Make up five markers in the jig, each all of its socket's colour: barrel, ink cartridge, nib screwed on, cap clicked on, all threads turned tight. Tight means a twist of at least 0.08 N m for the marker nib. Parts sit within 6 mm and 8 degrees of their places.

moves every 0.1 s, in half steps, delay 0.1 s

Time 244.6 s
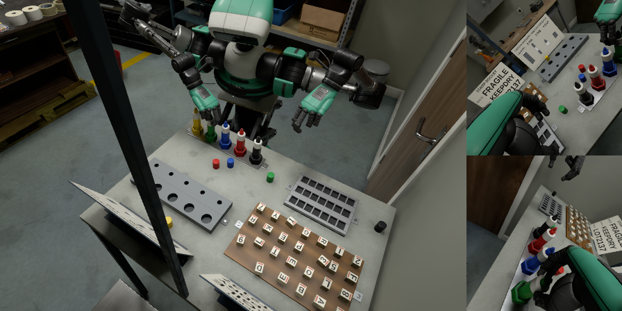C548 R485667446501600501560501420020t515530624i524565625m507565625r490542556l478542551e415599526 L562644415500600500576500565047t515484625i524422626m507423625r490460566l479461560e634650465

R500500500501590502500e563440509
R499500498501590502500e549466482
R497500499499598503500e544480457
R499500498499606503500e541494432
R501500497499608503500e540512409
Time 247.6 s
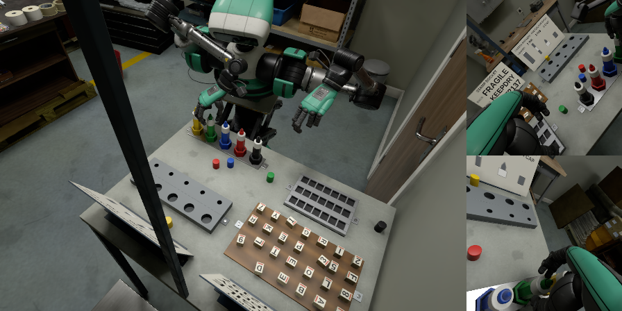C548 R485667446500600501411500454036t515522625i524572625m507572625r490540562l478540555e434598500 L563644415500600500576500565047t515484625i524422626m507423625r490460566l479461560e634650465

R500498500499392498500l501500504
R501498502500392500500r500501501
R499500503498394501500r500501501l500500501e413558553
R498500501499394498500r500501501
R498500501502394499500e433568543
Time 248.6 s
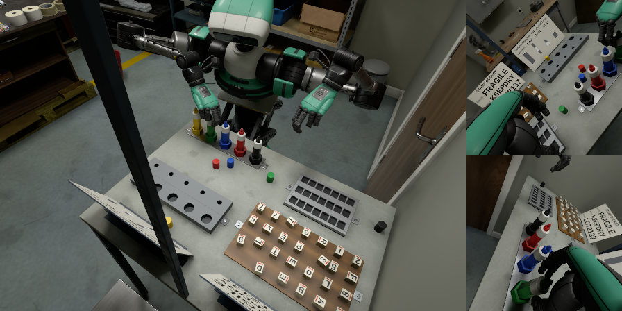C548 R485666446499600500576501435036t515522625i524572625m507572625r490540566l479539560e402629514 L562644415500600500576500565047t515484625i524422626m507423625r490460566l479461560e634650465

R502500499502392499500
R502500499502392499500e534532428
R502502499502392499500
R500500500500392500500e555518423
R501500502500392500500e565502426
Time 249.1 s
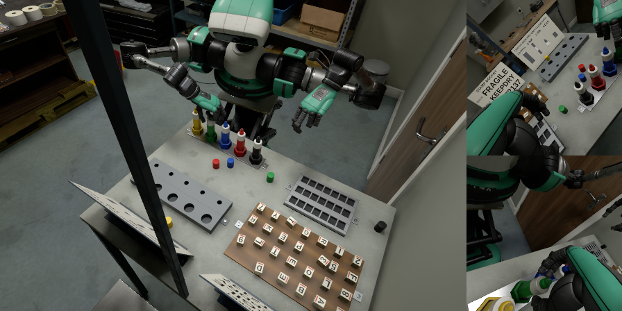C548 R485666446500600500596500527036t515522625i524572625m507572625r490540566l479539560e412638495 L562644415500600500576500565047t515484625i524422626m507423625r490460566l479461560e634650465

R501498502501392502500e571490432
R503500501501392502500
R502500499501392502500e577474447
R502500499499390503500e577412472
R500498500499392503500e583364500 Le500502500
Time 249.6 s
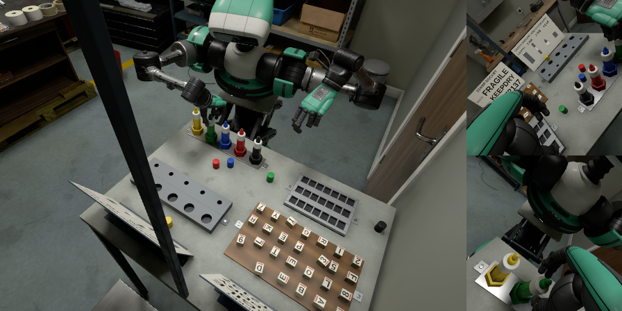C548 R485666446501600500521500598036t515522625i524572625m507572625r490540566l479539560e430630482 L562644414500600501576499565047t515484625i524422626m507423625r490460566l479461560e634650465

R498496501499404503500e583372513
R498498501501418502500e569412515
R498500501501448502500e542454510
R498500501500478500500
hold
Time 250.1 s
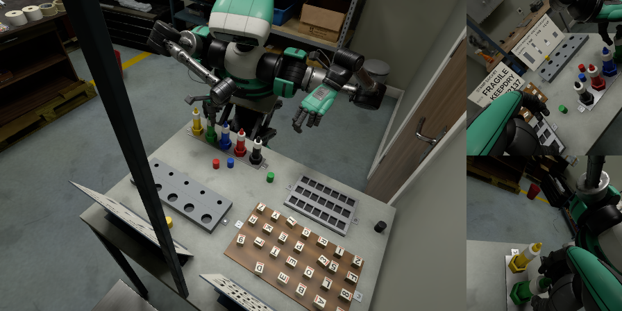C548 R485666446500600500463500593036t515522625i524572625m507572625r490540566l479539560e444610484 L563644415500600500576500565047t515484625i524422626m507423625r490460566l479461560e634650465

hold
R500500500500504500500t500503500i500499500m500498500
R500500500500506500500t500506500i500493500m500493500
R500500500500506500500i500490500m500495500
R500500500500506500500t500505500i500496500m500495500
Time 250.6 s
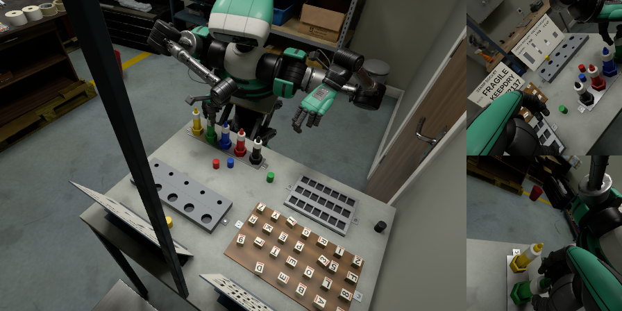C548 R485666446500600500465500594027t515526625i524568625m507568625r490540566l479539560e444610484 L562644415500600500576500565047t515484625i524422626m507423625r490460566l479461560e634650465

R500500500500506500500t500505500i500498500m500495500
R501498502500512500500t501508498i499497499m500497499l500500499
R501500502500538500500t502514496i499493498m499495498r500500497l500500497e491496505
R500502500498568501500t502518494i498491497m499493496l501500497e473506508
R500500500498592501500t502518494i498490497m500492496r500500497e446526509
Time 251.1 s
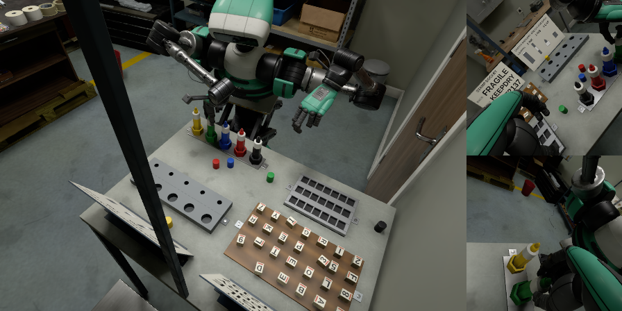C548 R485666446500600500485500599021t515529624i524565625m506565625r490540564l479539558e441610485 L562644415500600500576500565047t515484625i524422626m507423625r490460566l479461560e634650465

R500500500500604500500t502519494m500491497r500500497l501501497e421546516
R500500500501608497500t502521493i499488497m500491497e414544527
R501500502501610497500t502523492i499488496m499490496r500500497l500500498e407548542
R501500502500610500500t502525490i498486495m499489495r500500497l500500498e407558548
R500500500500610500500i497487496l500500498
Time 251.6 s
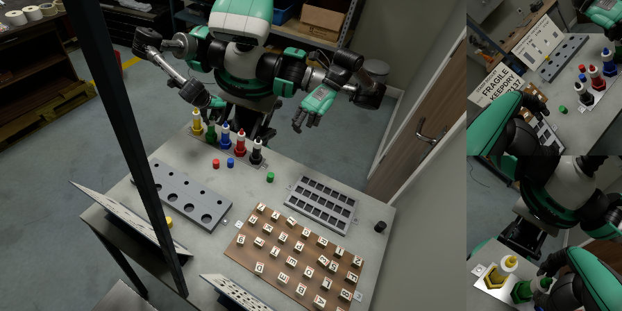C548 R485666446500600500572500569020t515530624i524564625m506564625r490540560l479540554e419623493 L562644415500600500576500565047t515484625i524422626m507423625r490460566l479461560e634650465

R500498500499610498500r500501498l500501498
R501498502499610498500t503525491
R501500502500610500500e461466586
R500500500500610500500r499501499l500501499
R500500500500606500500e499434575
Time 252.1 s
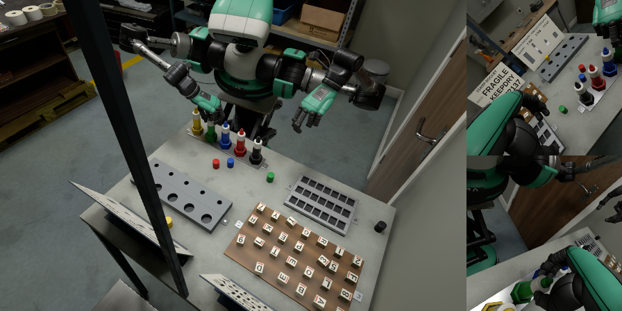C548 R485667446499600501597501476020t515530624i523565625m505564624r490541557l479541552e407618513 L562644415500600500576500565047t515484625i524422626m507423625r490460566l479461560e634650465

R500500500499602498500
R501498502498600501500r500501499e546402558
R501498502500598500500
R500498500500594500500e583406530
R500500500500592500500e570440505
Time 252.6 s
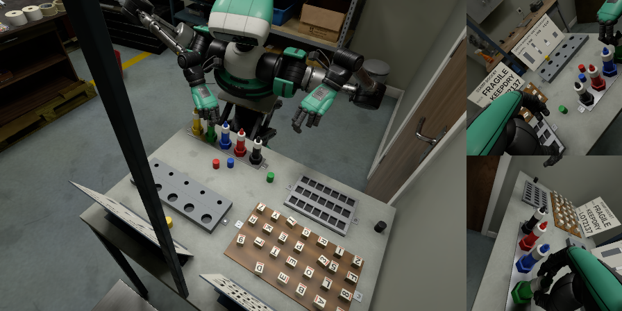C548 R485667446501600501540501408020t515530624i523565625m505564624r490542556l478541551e420595527 L562644415500600500576500565047t515484625i524422626m507423625r490460566l479461560e634649465

R500500500501592502500e551468477
R499500498500600500500e543486448
R499500498500608500500e541500424
R501500497500610500500e540518405
R502500499500610500500e539534395
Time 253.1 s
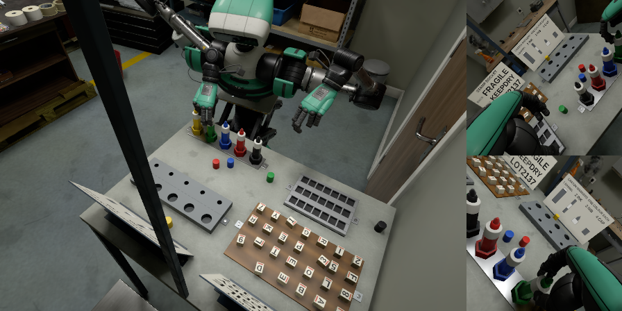C548 R485667446501600500453500412020t515530624i523565625m505564624r490542556l478541551e431592513 L562644415500600500576500565047t515484625i524422626m507423625r490460566l479461560e634650465

R502500499500612500500e551530405
R501500502502612499500t501524491m501489496
R501502502502612499500
R501500502502608499500e566506459
R501500502502592499500
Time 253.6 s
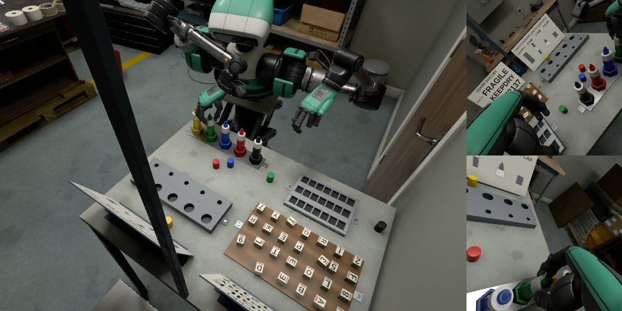C548 R485667446500600499400500493020t511530623i523564625m507565625r490542556l478541551e446596495 L562644415500600500576500565047t515484625i524422626m507423625r490460566l479461560e634650465

R501500502502574499500t508524492m499487495
R501500502502560499500
R501500502500552500500t511525492
R501500502500544500500t512525491e518498496
R501500502499534498500e529484509
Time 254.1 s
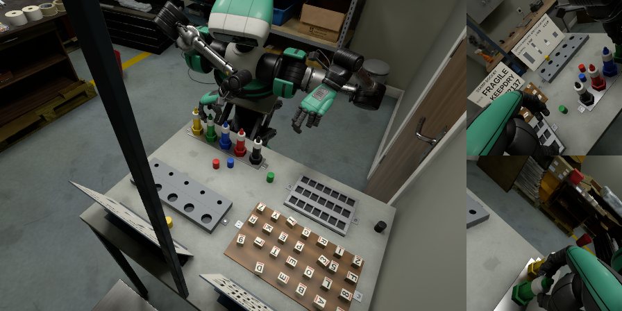C548 R485667446499600500414500551019t508531623i524563625m507566625r490542556l478541551e453598491 L562644415500600500576500565047t515484625i524422626m507423625r490460566l479461560e634650465

R501498502499520498500t514524491m499487494
hold
hold
Rt516525491m499486494
Rt513519494i498491497m499490496 L503498501
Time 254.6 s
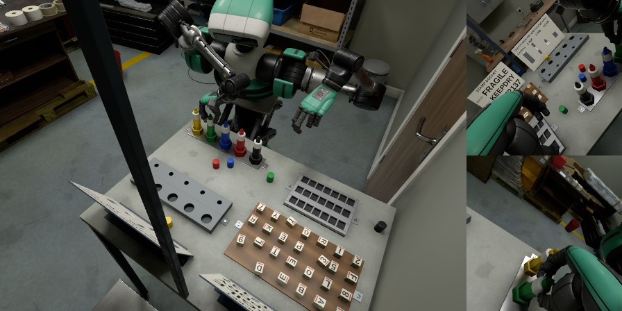C548 R485667446500600500421500561018t508531623i524562625m507566625r490542556l478541551e455597492 L562644415500600500576500565047t515484625i524422626m507423625r490460566l479461560e634650465

Rt504507499i499497499m500496499 L512492498
R503496503t499500500i500501500m500501500 L524484491
R503492503t500499500m500501500 L548484479
R501488502t501499500i500502500m500502500 L569488469
R501476502t501498500i499502500m500502500 L580496463
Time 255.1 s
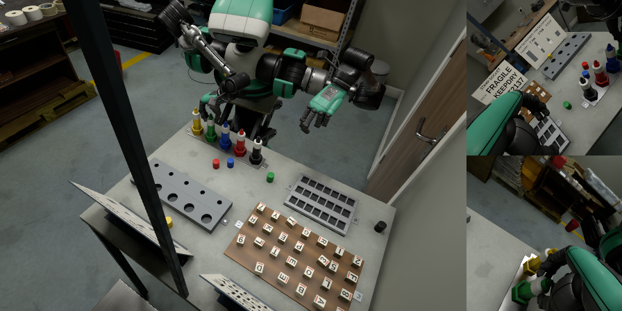C548 R485666446500600500421500561023t507528623i525565625m506568625r490542556l478541551e455596492 L572641410500600500576500564047t515484625i524422626m507423625r490460566l479461560e634651466

R500464500t502494500i499506500m500505500r500499501l500499501e493496505 L578506463
R500452500500496500500t505489500i499510500m500509500r500497503l501498503e489498504 L558512473
R499448498500488500500t505492501i500508500m500506500r500499506l501498505e493496505 L535516485
R503450484500468500500t504496501r500499505 L515512495
R507460466500448500500t503499500
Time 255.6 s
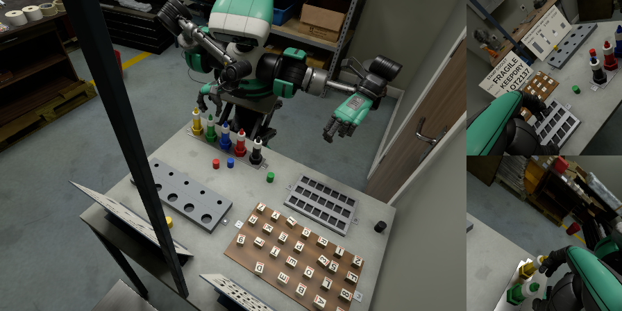C548 R486654445500600500415500552042t513518624i524575625m507576625r490540562l479539556e454595494 L585644404500600501576500564047t515484625i524422626m507423625r490460566l479461560e636653469

R512484438500430500500t502500500r500500502l500500502e500522477 L500498500
R514510416501422502500r500500502e488552453
R516536407500422500500r500500502l500500502e480568445
R516554409498424501500r500500502l500500502e479568452
R516568420498424501500r500500502e479558465
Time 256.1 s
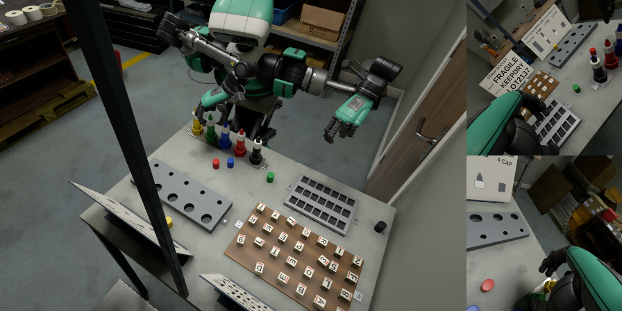C548 R489658424500600501401501488042t515518624i524575625m507576625r490540565l478539558e451608484 L585644404500600500576500565047t515484625i524422626m507423625r490460566l479461560e636653469

R514576431497426499500
R510584445497430499500
R507582461497438499500
R505566479497452499500e460538495
R504546492497468499500e468528499
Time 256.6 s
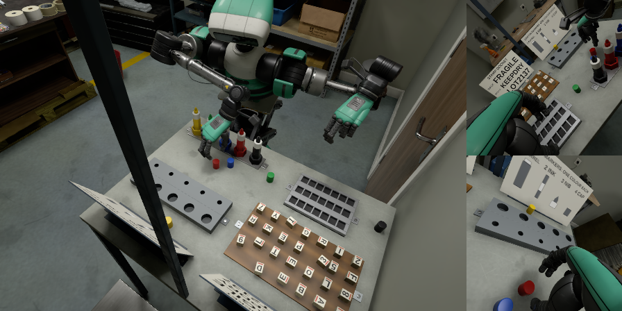C548 R491677411500600501423501436042t515518624i524575625m507576625r490540566l478539559e444619480 L585644404500600500576500565047t515484625i524422626m507423625r490460566l479461560e636653469

R502524499497484499500e484510502
R501510502500494500500e492502503
hold
hold
hold
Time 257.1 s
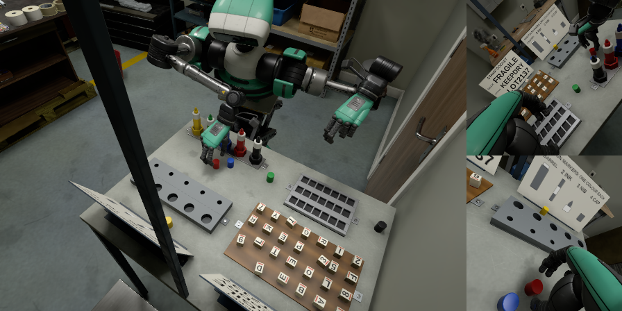C548 R491681411500600500428501430042t515518624i524575625m507576625r490540566l478539559e442620480 L585644404500600500576500565047t515484625i524422626m507423625r490460566l479461560e636653469

hold
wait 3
R498506501t500505500i500496500m500495500
R498514501
R500520500t500505500i500496500m500495500
R500520500t500504500i500496500m500495500
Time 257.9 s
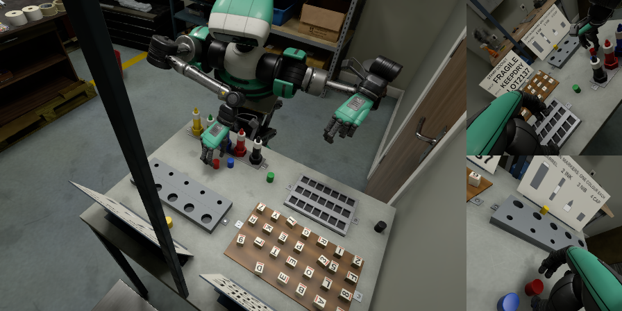C548 R491682411500600501428501430034t515522624i524572625m507571625r490540566l478539559e441621479 L585644404500600500576500565047t515484625i524422626m507423625r490460566l479461560e636653469

R500516500t500504500i500496500m500495500
R500512500t500504500i500496500m500495500
Rt500504500i500496500m500495500
Rt500504500i500496500m500495500
Rt500504500i500496500m500495500
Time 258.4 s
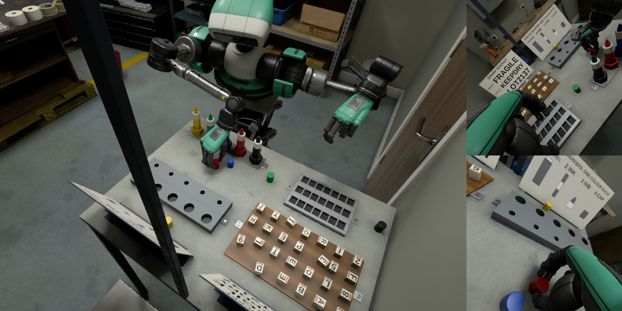C548 R491686411500600501428501430022t515527624i524565625m507564625r490540566l478539559e441623479 L585644404500600500576500565047t515484625i524422626m507423625r490460566l479461560e636653469

R501498502t500499500i500496500m500500499
R501490502i500495500m500501499
R500478500t500505499i500499500m500497499
R501458502t501511498i499499499m500494499r500500498l501500499
R506440506t501510498i499500499m500495499r500500497l501500497e504472511
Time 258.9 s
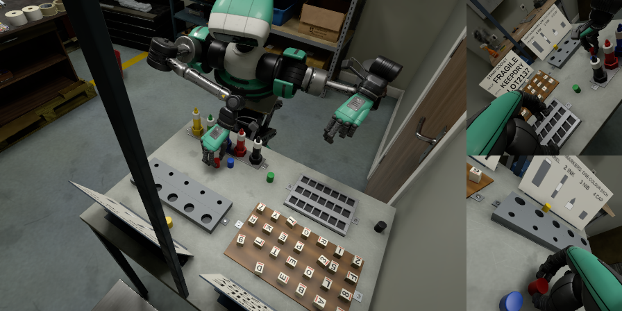C548 R491683411500600500428501430020t515527625i524562626m507562625r490540566l478539559e441621479 L585644404500600500576500565047t515484625i524422626m507423625r490460566l479461560e636653469

R515422512t501509498i499497499r500500497e511464513 L501498502
R526414518m499495498r500500497l501500497e517462513
R535416528t500509498r500500497e521464512
R544422533r500500497l500501498e527464511
R552428539i500496499r500500497l500500498
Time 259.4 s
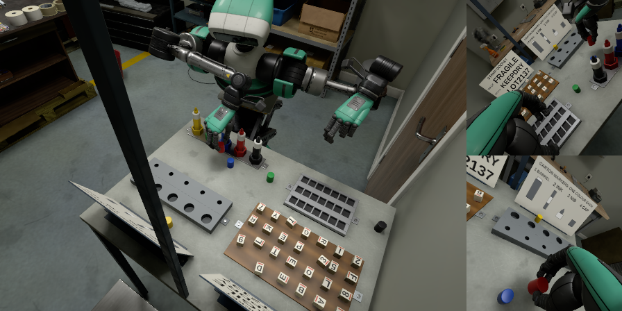C548 R497662416500600500428500430019t516529625i523563625m506562625r490540561l479539555e446611483 L585644404500600500576500565047t515484625i524422626m507423625r490460566l479461560e636653469

R558438543m500494498l500500498
R558452543r500501498l500501498e538470510
R552470539t500511497i499495499r500501498e540462517
R535490528l500501499e528474513
R521508516r499501499l500501499e514492503
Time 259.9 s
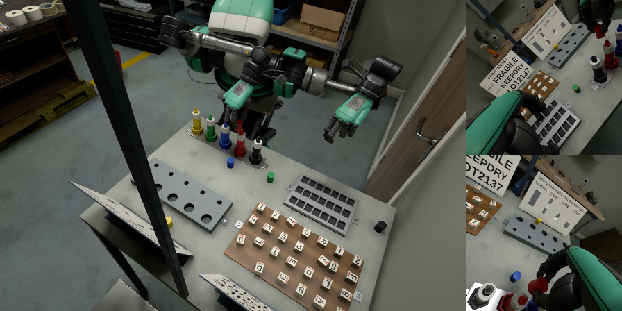C548 R512650426500600500428500430018t515529624i524563625m506562625r490541558l479541552e456603486 L585644404500600500576500564047t515484625i524422626m507423625r490460566l479461560e636653469

R508510505m500493497
R503504501
Rt499511497i499495498r500501499
hold
hold
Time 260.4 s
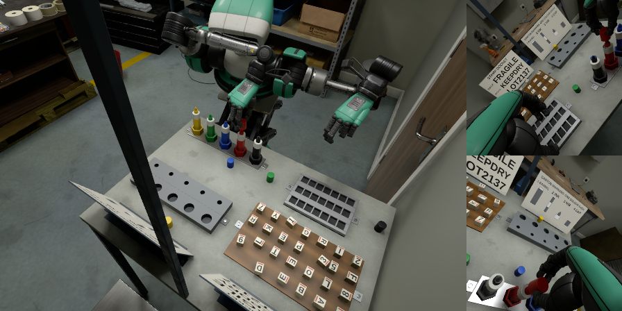C548 R513651428500600501428500430018t515529624i524562625m506562625r490542556l478541551e456603486 L585644404500600500576500564047t515484625i524422626m507423625r490460566l479461560e636653469

R498504501499500504500
R499508503501500508500
R501512502501500508500
R500516500
R500522500
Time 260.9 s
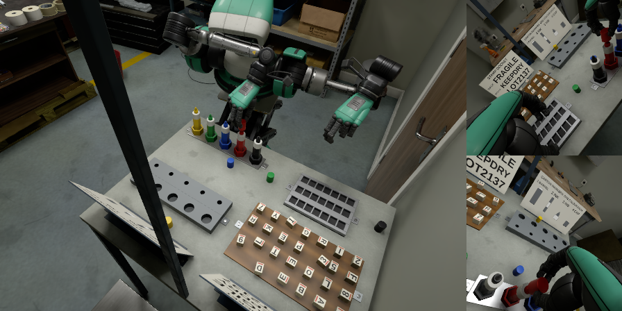C548 R513653428495600501428497430018t515529624i524562625m506562625r490542556l478541551e458604485 L585644404500600500576500565047t515484625i524422626m507423625r490460566l479461560e636653469

R500524500
R501520502
R501512502
R500506500
hold
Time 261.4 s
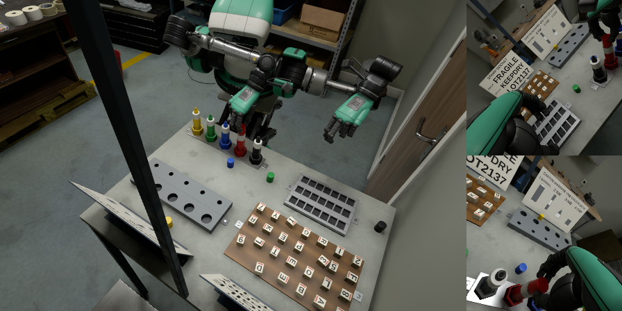C548 R513658428496600501428497430018t515529624i524562625m506562625r490542556l478541551e458605484 L585644404500600500576500565047t515484625i524422626m507423625r490460566l479461560e636653469

hold
hold
R500498500t500506499i500498500m500496499
R500496500t500501500i500499500m500499500
R500492500t500499500i500501500m500501500
R501488502t500499500i500502500m500502500
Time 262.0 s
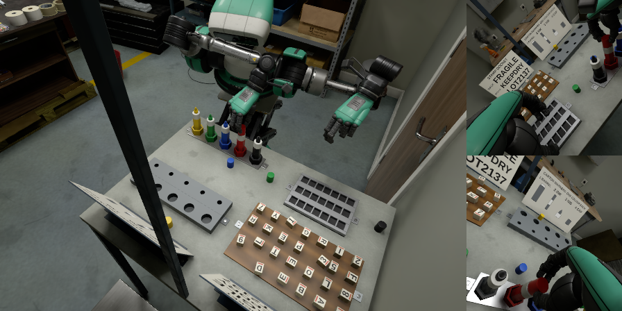C548 R513658428495600501428497430020t515528625i524563625m506562626r490542556l478541551e458605484 L585644404500600500576500565047t515484625i524422626m507423625r490460566l479461560e636653469

R501478502500498500500t500498500i500503500m500502500
R497468499500490500500t500498500i500503500m500503500
R491458486499468498500t500493500i500508500m500509500r500499504l500499501
R482456473499444496500t500492500i500509500m500511500l501498505e442496517
R475466460501434496500r500497504e433508514
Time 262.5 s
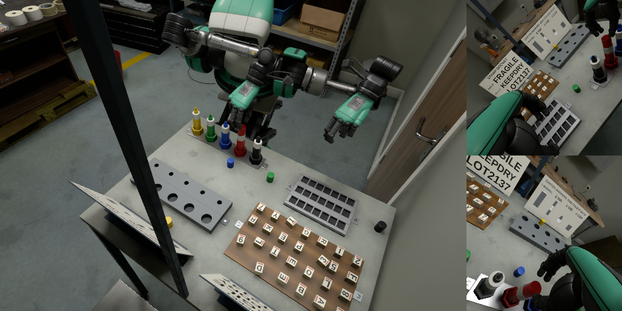C548 R512650426496600500440498420032t515522625i524570625m507570626r490541558l478541552e451604486 L585644404500600500576500565047t515484625i524422626m507423625r490460566l479461560e636653469

R470486453501434497500i500504500r500499505l500499503
R471526455501436497500r500500504l500500502
R475562460499438498500r500501503l500500502
R484590472499442498500r500500502
R489600483501446497500r500500502l500500502e449566493
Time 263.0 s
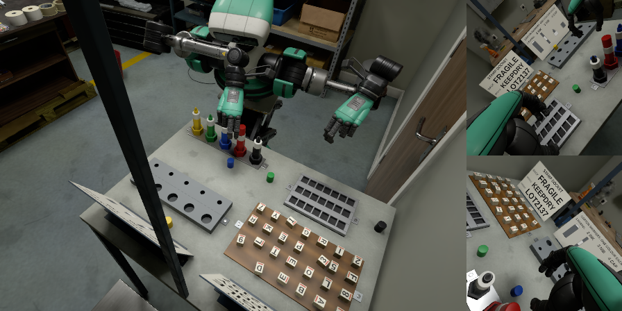C548 R506656414498600500495500400043t514518625i524575625m507576626r490540564l478539557e434616485 L585644404500600500576500565047t515484625i524422626m507423625r490460566l479461560e636653469

R493602492501454497500e457560494
R496594495501460497500e467556497
R499572498501470497500
R501546502499482498500
R499526503500492500500
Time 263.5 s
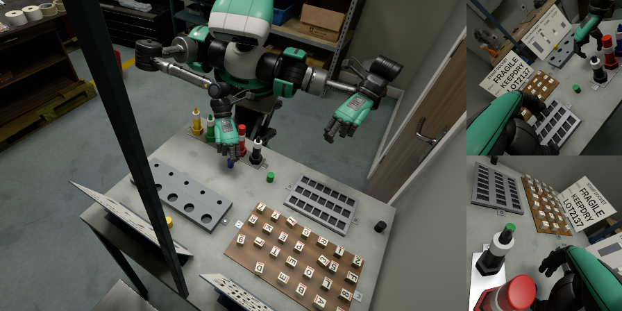C548 R504678412500600501531500405043t514518625i524575625m507576626r490540566l478539559e426629485 L585644404500600500576500564047t515484625i524422626m507423625r490460566l479461560e636653469

hold
R500500500
hold
hold
R500498500
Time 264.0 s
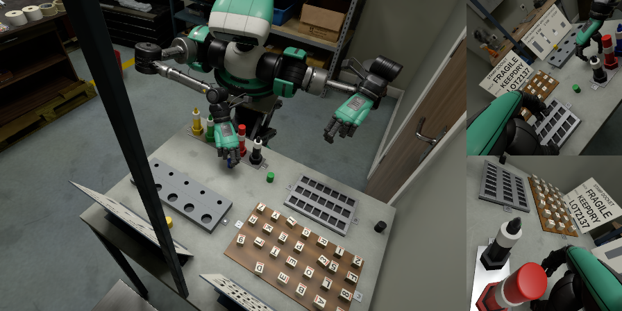C548 R504680412500600501533501406043t514518625i524575625m507576626r490540566l478539559e426630485 L585644404500600500576500565047t515484625i524422626m507423625r490460566l479461560e636653469

hold
hold
R500498500
hold
R500498500
hold
hold
R500500500
hold
R500500500500498500500
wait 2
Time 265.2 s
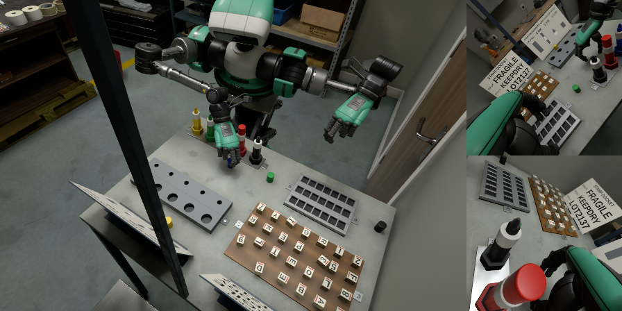C548 R504680412500600501534501406043t514518625i524575625m507576626r490540566l478539559e426630484 L585644404500600500576500565047t515484625i524422626m507423625r490460566l479461560e636653469

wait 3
R499500503
R499500503500502500500
hold
hold
R500506500t501504500i500497500m500496500
R500514500t501506500i500495500m500494500
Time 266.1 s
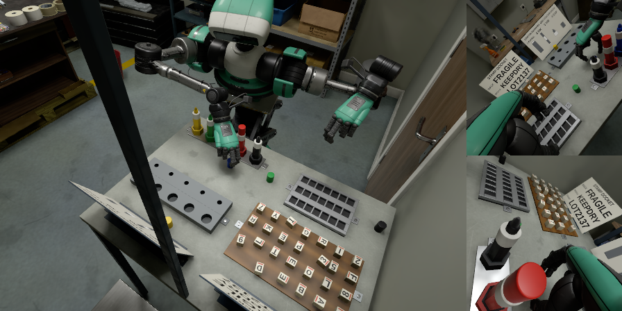C548 R504680412500600501533501406043t515518625i524575625m507576626r490540566l478539559e426630484 L585644404500600500576500565047t515484625i524422626m507423625r490460566l479461560e636653469

R500522500t500506500i500495500m500494500
R500522500t500506500i500495500m500494500
R500518500t500505500i500495500m500494500
R500510500t500505500i500495500m500494500
R500504500t500506500i500495500m500494500
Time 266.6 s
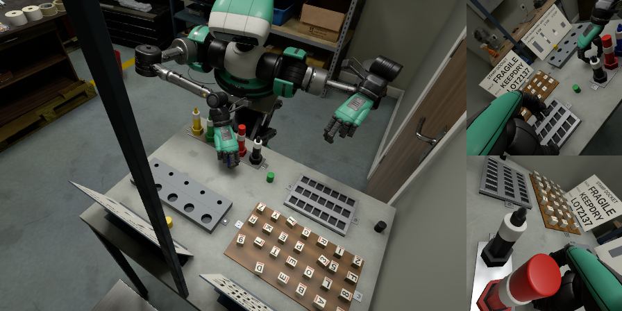C548 R504685412500600501533501406025t515527625i524567625m507566626r490540566l478539559e426632484 L585644404500600500576500565047t515484625i524422626m507423625r490460566l479461560e636653469

Rt500506500i500495500m500494500
Rt500500499i500494500m500499499
Rt500505498i499498499m500497498
R501490502t500511497i499498499m500495498r500500498l501500499
R501472502t501514496i499497498m499495498r500500497l501500497
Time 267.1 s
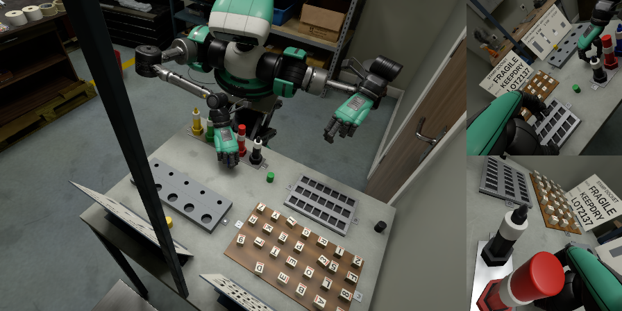C548 R504686412500600501533501406020t515528625i524563626m507562625r490540566l478539559e426632484 L585644404500600500576500565047t515484625i524422626m507423625r490460566l479461560e636653469

R499446504t501511498r500500497e499472509
R498426507498502501500r500500497l501500497
R496408518500504500500t500509498r500500497
R494400532500504500500r500500497l500500498
R490406550500504500500e484456533
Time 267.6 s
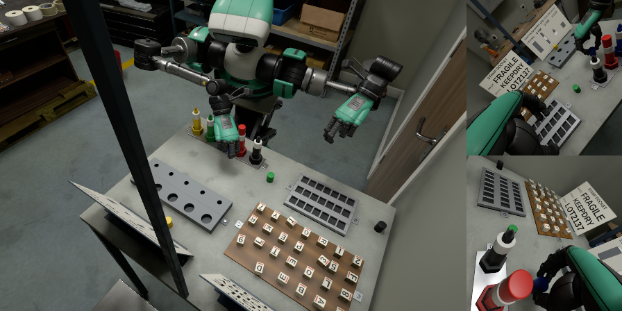C548 R504668415500600500531500405018t515530625i524563625m506562625r490540561l479539555e425624488 L585644404500600500576500565047t515484625i524422626m507423625r490460566l479461560e635653469

R487416564500506500500t500511497i499495499m500494498r500501497l500501498e477456542
R482434574500506500500t500512497l500501498e476462545
R482456579502506499500t500513497i499494499r500501498
R486480562503504501500m500493497r500501498l500501498
R491498541503504501500t501512496
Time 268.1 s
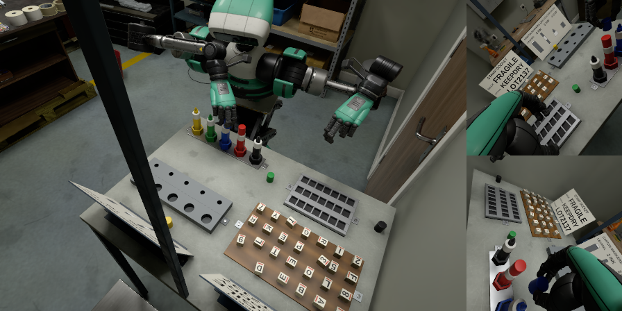C548 R500651433501600499526499404018t515530625i524564626m506562626r490541558l479540552e418615499 L585644404500600500576500565047t515484625i524422626m507423625r490460566l479461560e636653469

R497506520r499501499l500501499
R499502509
hold
R500500500r500502499
hold
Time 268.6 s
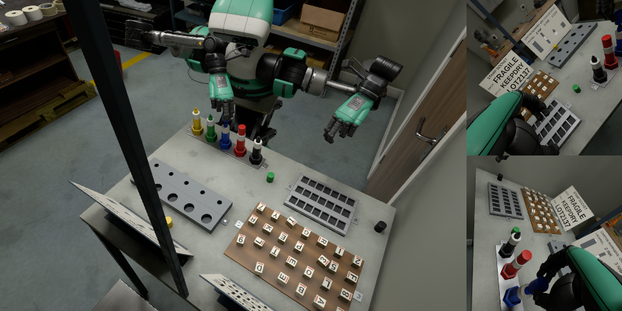C548 R499651437500600501525501403018t515530624i524563626m506562625r490543556l478542551e417615500 L585644404500600500576500565047t515484625i524422626m507423625r490460566l479461560e636653469

hold
hold
R500502500
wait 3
R498502501499500496500
R496508501495500493500
R497514503
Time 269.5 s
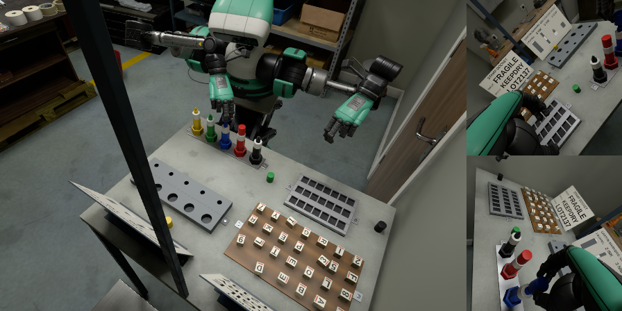C548 R499652437502600500525499403018t515530624i524563626m506562625r490543556l478542551e416617500 L585644404500600500576500565047t515484625i524422626m507423625r490460566l479461560e636653469

R498516501499500498500t500512497i499494498m500494498
R500520500
R500524500
R500522500
R500514500t500509498i500496499m500495499
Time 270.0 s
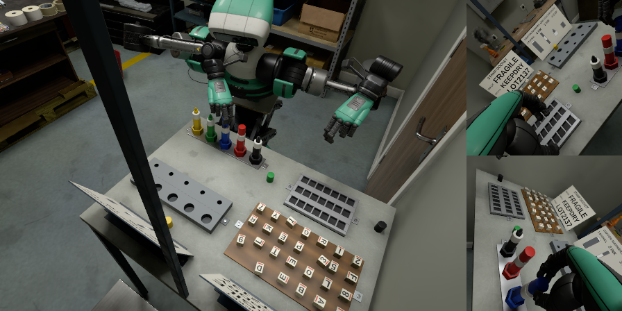C548 R499658437503600499525498403018t515530624i524563625m506562626r490543556l478542551e415619500 L585644404500600500576500565047t515484625i524422626m507423625r490460566l479461560e636653469

R500506500
Rm500495498
Ri499496499r500500501
hold
hold
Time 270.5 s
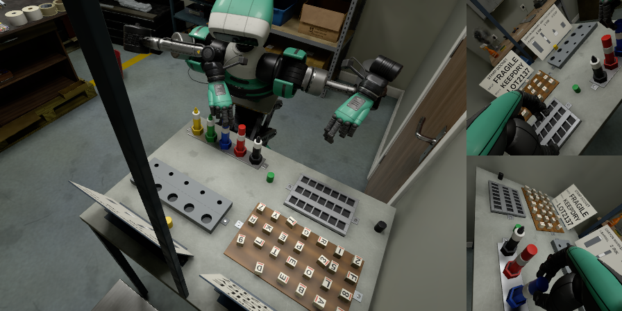C548 R499659437503600499525498403018t515529625i524563625m506562626r490543556l478542551e415620500 L585644404500600500576500565047t515484625i524422626m507423625r490460566l479461560e636653469

Rt500507499i499497499m500497499
R501496502t500502500i500499500m500499500
R501494502t500499500i500501500m500501500
R500490500t500499500i500502500m500502500
R498478501t500498500i500502500m500502500
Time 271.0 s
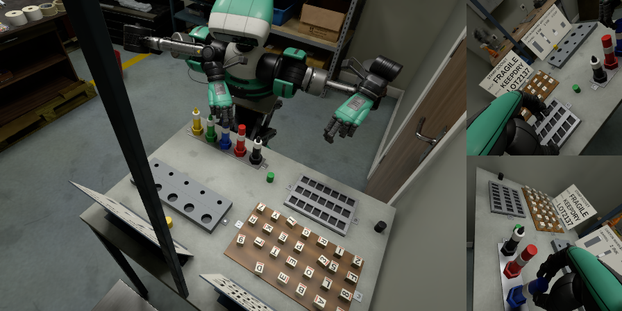C548 R499658437503600499525498403021t515528625i524564626m506563626r490543557l478542551e415619500 L585644404500600500576500565047t515484625i524422626m507423625r490460566l479461560e636653469

R501468497500498500500t500498500i500503500m500503500
R516462486500490500500t500494500i500506500m500507500r500499502l500499501e517486489
R533462469500484500500t500491500i500509500m500511500r500498504l501497503e529488475
R554470449501480502500m500508499r500498506l501498505e548492455
R567480433501478502500t501496499e564496443
